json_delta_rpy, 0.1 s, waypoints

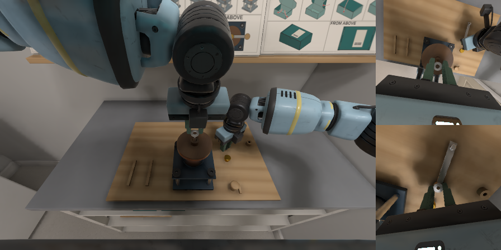R 508 -159 880, 0 0 -100, 54 -84 0, 22. L 411 -18 1098, 22 0 -97, 1 -100 0, 19. Base. Head 0 46. Camera 177 0 1351, 70 0 -72, 0 -100 0

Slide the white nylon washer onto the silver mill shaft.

{"right": {"position": {"x": 0.1, "y": 0.0, "z": -1.0}, "rotation": {"roll": 0.2, "pitch": -0.5, "yaw": -0.2}, "grip": 0.00}, "left": {"position": {"x": 5.2, "y": -0.8, "z": -7.9}, "rotation": {"roll": -0.1, "pitch": -0.5, "yaw": 0.0}, "grip": 0.00}, "base": {"forward": 0.0, "left": -0.1, "turn_left": 0.0}, "head": {"pan": 0.0, "tilt": -0.1}}
